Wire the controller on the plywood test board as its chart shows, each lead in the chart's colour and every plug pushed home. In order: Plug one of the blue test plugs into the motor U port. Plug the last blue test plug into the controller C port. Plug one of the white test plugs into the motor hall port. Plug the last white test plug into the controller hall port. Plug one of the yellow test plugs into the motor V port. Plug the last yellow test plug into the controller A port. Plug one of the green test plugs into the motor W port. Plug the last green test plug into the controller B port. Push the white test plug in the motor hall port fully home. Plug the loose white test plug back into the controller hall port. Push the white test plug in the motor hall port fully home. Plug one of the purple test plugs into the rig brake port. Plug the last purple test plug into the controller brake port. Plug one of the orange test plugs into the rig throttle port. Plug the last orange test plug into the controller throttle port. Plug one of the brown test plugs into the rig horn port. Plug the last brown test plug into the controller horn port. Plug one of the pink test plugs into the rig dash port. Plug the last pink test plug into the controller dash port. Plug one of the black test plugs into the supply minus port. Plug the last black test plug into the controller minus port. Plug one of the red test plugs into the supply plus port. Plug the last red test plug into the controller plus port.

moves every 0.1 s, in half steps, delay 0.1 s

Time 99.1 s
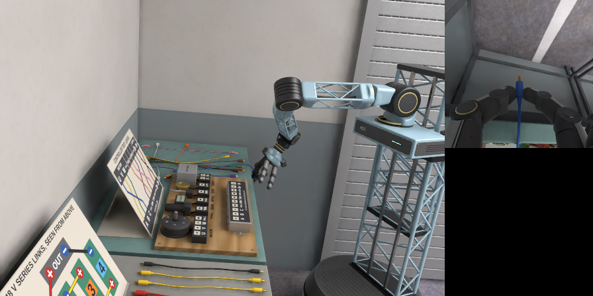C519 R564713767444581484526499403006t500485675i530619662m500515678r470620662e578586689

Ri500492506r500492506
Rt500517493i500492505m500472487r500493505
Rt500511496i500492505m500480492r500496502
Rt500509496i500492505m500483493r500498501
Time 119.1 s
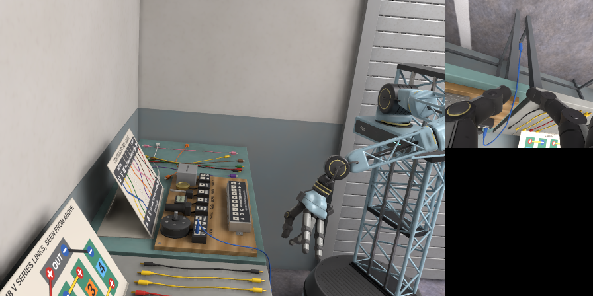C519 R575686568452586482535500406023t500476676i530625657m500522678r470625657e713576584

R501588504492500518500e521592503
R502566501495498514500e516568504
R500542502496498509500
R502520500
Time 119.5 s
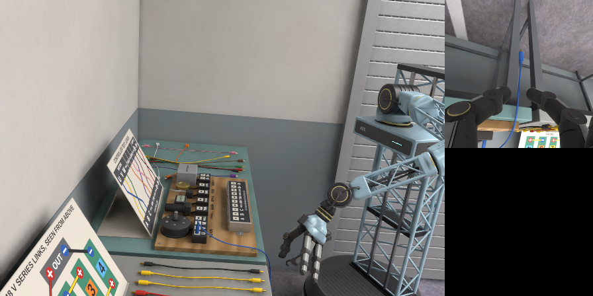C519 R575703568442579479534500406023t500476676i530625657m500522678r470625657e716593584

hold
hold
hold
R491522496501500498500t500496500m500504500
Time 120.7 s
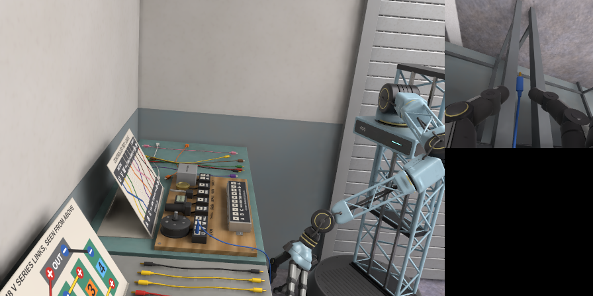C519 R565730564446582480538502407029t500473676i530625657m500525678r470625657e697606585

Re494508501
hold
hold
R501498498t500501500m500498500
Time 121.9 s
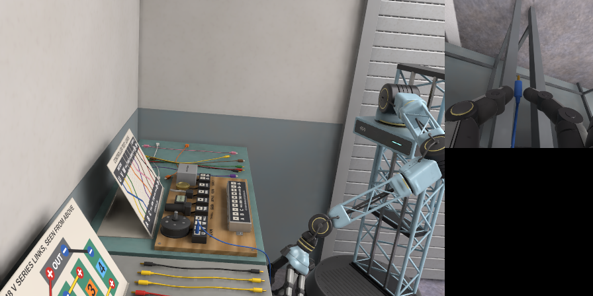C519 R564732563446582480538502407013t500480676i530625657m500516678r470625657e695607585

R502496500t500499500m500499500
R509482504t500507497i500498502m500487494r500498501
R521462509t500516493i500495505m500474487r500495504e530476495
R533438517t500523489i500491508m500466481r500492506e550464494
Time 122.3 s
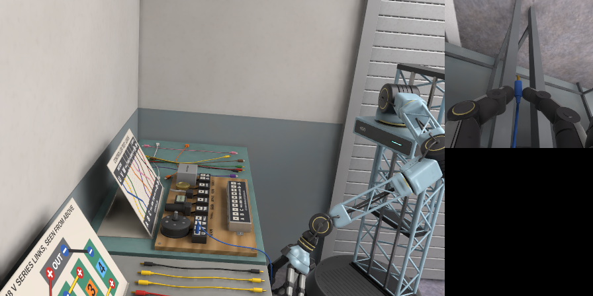C519 R565731563446582480538502407009t500481676i530624657m500514678r470624658e696606585

R539420523500498500500i500491507m500468482r500492506e558450494
R527400533498490500500t500522490i500492506m500468482r500492506e550450496
R511390543498482499500i500492506r500492505e541458498
R496384549496476499500i500492505r500492505e522464499
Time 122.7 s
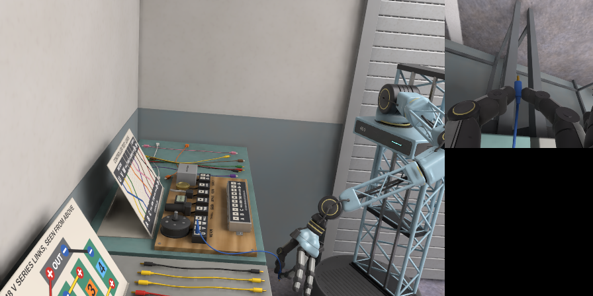C519 R572714568447582477541501409006t500483675i530614665m500512677r470615664e708597584

R490384552496472499500i500492505r500492505e500466498
R486384553494470501500r500492505e485464498
R482384554494470501500i500494503r500492505e466456496
R473388556494470500500i500494503r500492504
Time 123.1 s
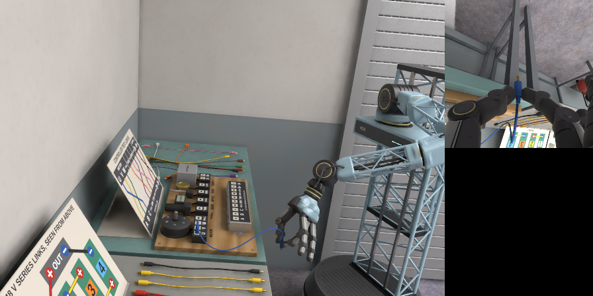C519 R571689578453581465558498418006t500483675i530606671m500512677r470606670e710590584

R460398563494472500500i500494503r500492504e419456499
R437416569494472500500i500494503r500494503e388474505
R419438574494472500500e357486513
R405460575496474499500e345496522
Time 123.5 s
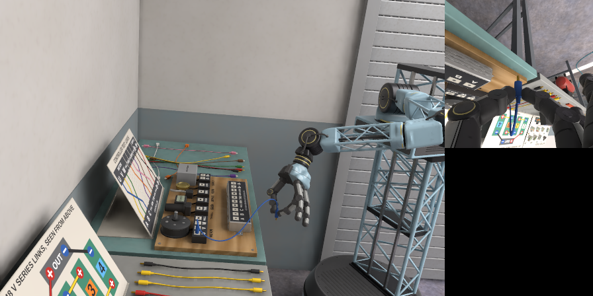C519 R563667590461579452574495433006t500483675i530599674m500513677r470597675e694581584

R402470572496476499500i500497501e347502530
R404484571496478499500e351510539
R401486568494480500500e353506549
R417508556494484500500e382518546
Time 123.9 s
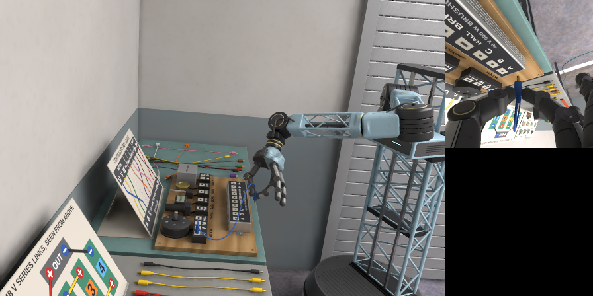C519 R544661605471577444585493447006t500483675i530595676m500513677r470595676e663582589

R442536533496488501500
R468552512
R482548500
R492532500
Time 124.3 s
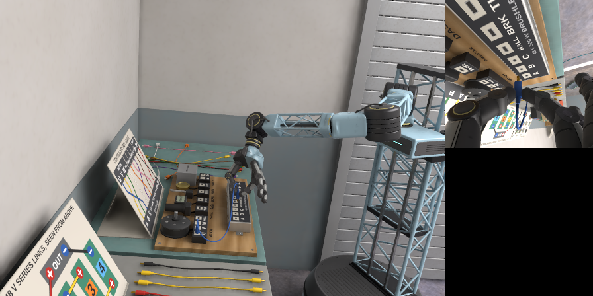C519 R530666613477576439589492456006t500483675i530594676m500513677r470595676e644587597

hold
R502502500
hold
hold
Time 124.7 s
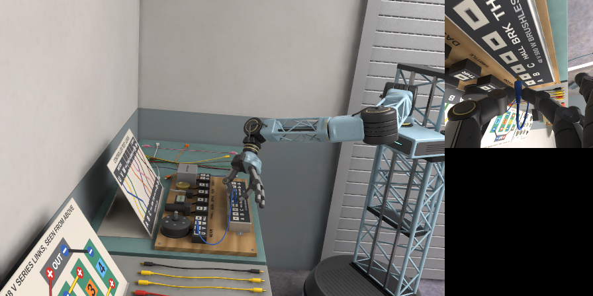C519 R529671613476576439589492455006t500483675i530594676m500513677r470595676e643589598

hold
R502504500500500502500
R504508501503500505500
R504512501
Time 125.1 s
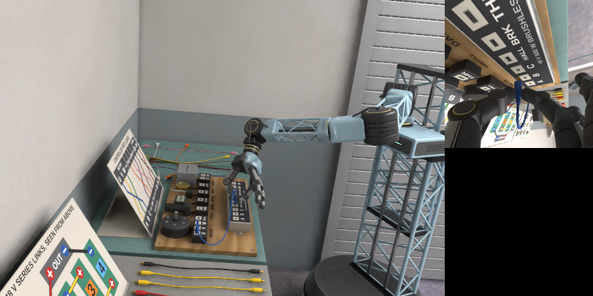C519 R530671613475576439589493455006t500483675i530594676m500513677r470595676e643589598

R502512500
R500512502500500502500
R500510502
R500508500
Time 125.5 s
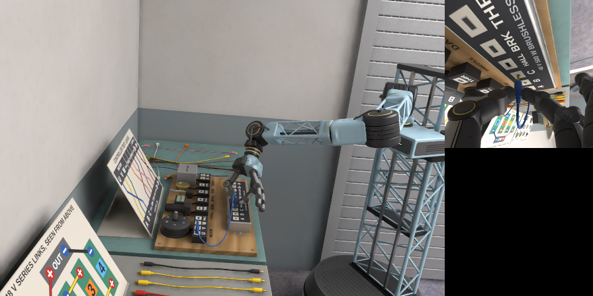C519 R530674613474576440589496455006t500483675i530594676m500513677r470595676e645591597

R498506500
R500506500
Re502512500
hold
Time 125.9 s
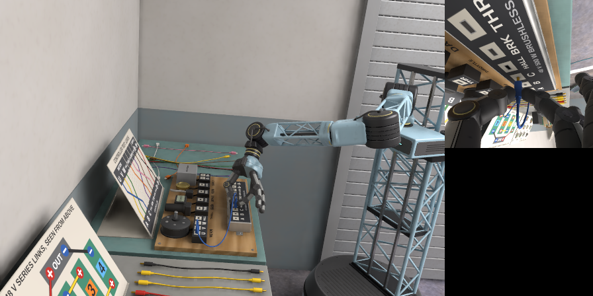C519 R530675613474576440589496455006t500483675i530594676m500513677r470595676e645592597

hold
R500510500
R500518500
R500520498
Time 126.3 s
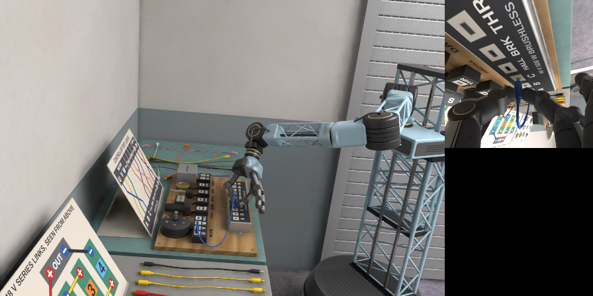C519 R530676613474576440589496455006t500483675i530594676m500513677r470595676e645593597

R500522498
R500526500
R500524500
hold
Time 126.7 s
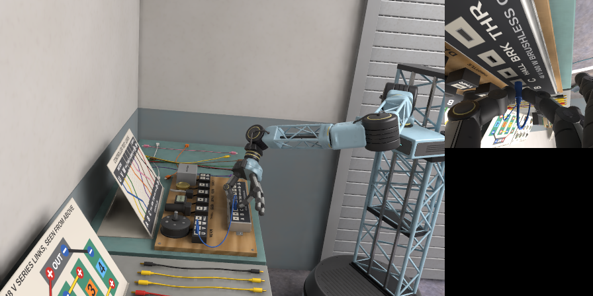C519 R530677613473575440589496455006t500484675i530594676m500513677r470595676e645594597

R500520498
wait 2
R500510498501500498500
R500500498
R500496498
R500492498
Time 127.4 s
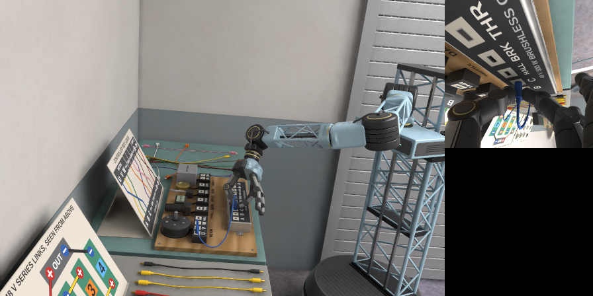C519 R530677613474576440589495455006t500484675i530594676m500513677r470595676e644593597

hold
hold
hold
R500496500t500511495m500482492
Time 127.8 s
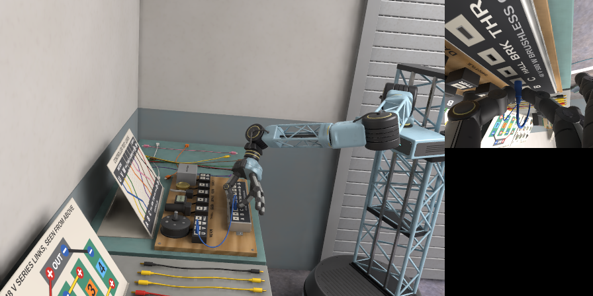C519 R530677613474576441589495455006t500483675i530594676m500513677r470595676e645593597

R500498500t500501500m500499500
Rt500499500m500501500
hold
Rt500499499m500500499
R500498502m500500499
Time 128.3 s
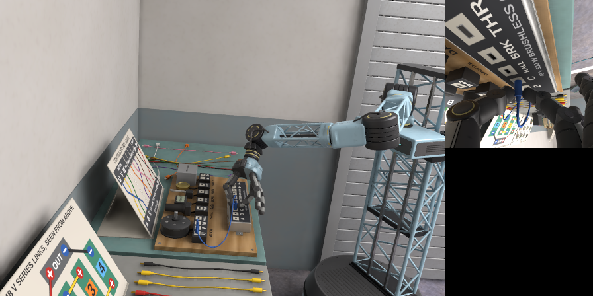C519 R530676613474576440589495455010t500481675i530594676m500515678r470595676e645593597

R503492505t500495500i500502499m500504500r500502499
R504482509t500494500i500515492m500507500r500515492
R506468515t500494501i500520489r500520489e503486497
R507456521t500498501i500520488r500520488e503480497
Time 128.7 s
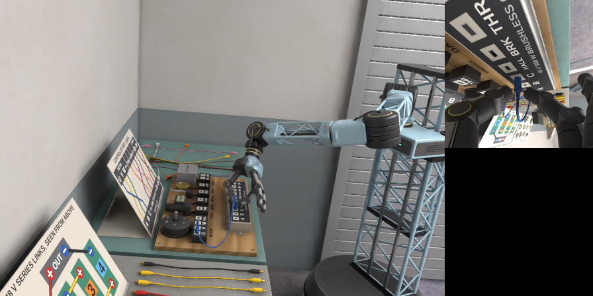C519 R531674614474576440589495455019t500477675i530602673m500519677r470603672e645592597

R515440535i500516489r500515489e498472500
R521424550i500511491r500510492
R521422552i500507494r500507494
R515428546i500503497m500500501e489466507
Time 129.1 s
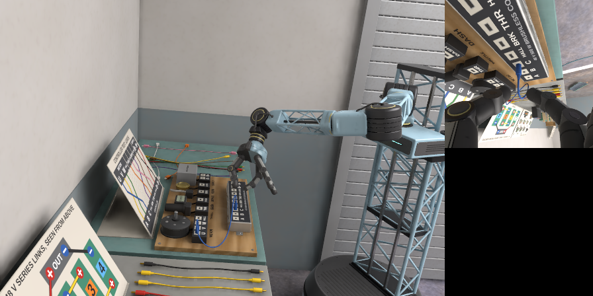C519 R534660623474576440589496455023t500476676i530621660m500522678r470622660e645585597

R511444534i500503497r500502498
R506460525
R503478514
Ri500503497
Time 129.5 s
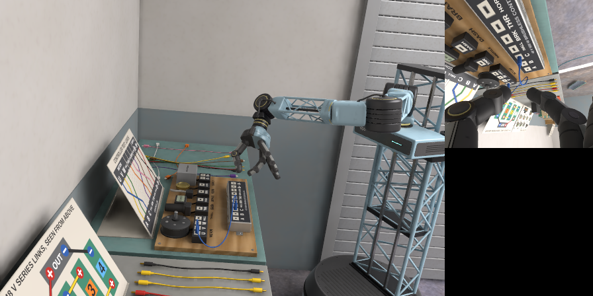C519 R536648629474576440589496455023t500476676i530620662m500522678r470624657e644579598

R500500500
R500500500i500503497
Ri500505496
Rt500490504m500510503
Rt500468507m500532506
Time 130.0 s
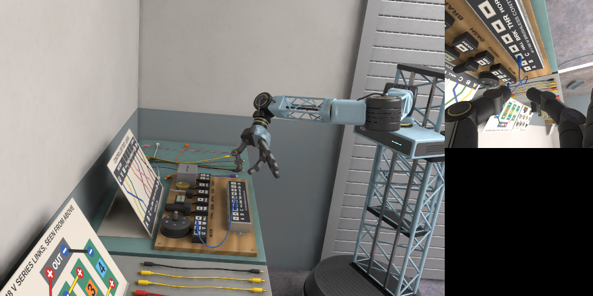C519 R536648629474576440589495455023t500476676i530618663m500522678r470624657e643578598

Rt500446504i500504496m500548503
Rt500442497i500503497m500557497
Rt500456493i500503497m500541494
Rt500477494i500505496
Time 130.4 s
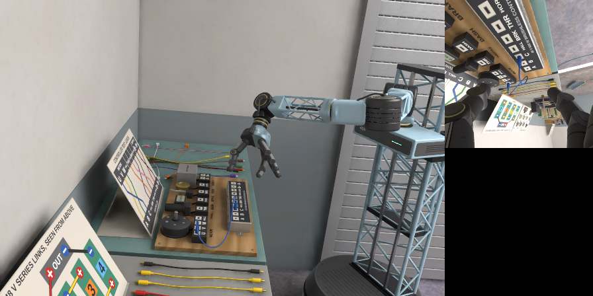C519 R536648629474576440589495455112t500432683i530621660m500567684r470624657e643578598

Rt500489496
Ri500503497
R501500504t500499498m500499499
R504500516t500504499m500496499
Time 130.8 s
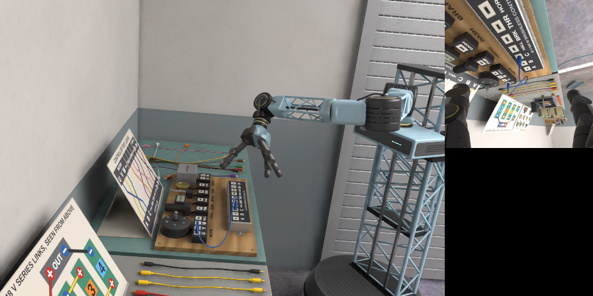C519 R536648629474576440589495455152t500409677i530625657m500590679r470624657e643578598

R510500531t500507500m500492500
R511500536t500509500m500491500
R510500531t500510500m500490500
R506500517t500509500m500490500
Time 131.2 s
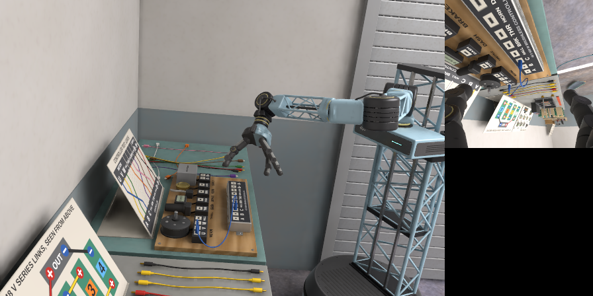C519 R538648635474576440589495455143t500415676i530625657m500582678r470624657e641578599

Rt500508499m500489499
Rt500506499m500489499
Rt500506500m500489500
Rt500507500m500490500
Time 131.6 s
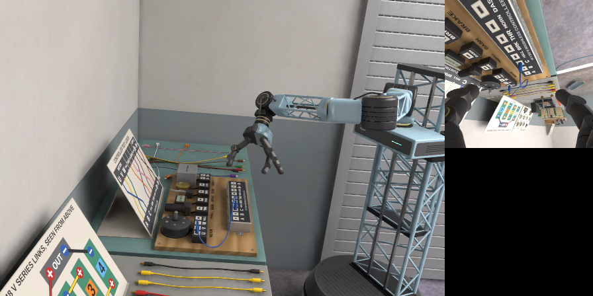C519 R539648637474576440589495455119t500425676i530625657m500568678r470624657e641578599

R499500502t500508500m500489501
R499500504t500509500m500488500
R498502509t500509500m500488500
R495504514502500500500t500509500m500488496
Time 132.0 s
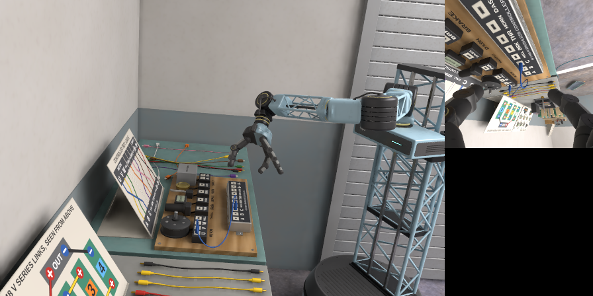C519 R539648637474576440589495455099t500433676i530625657m500555678r470624657e640578600

R492506518504500499500t500509500m500489491
R489508523504500499500t500509499m500489486e482496511
R488510528504500499500t500509500m500490486e479488514
R486512534506500499500t500509499m500490490e475486516
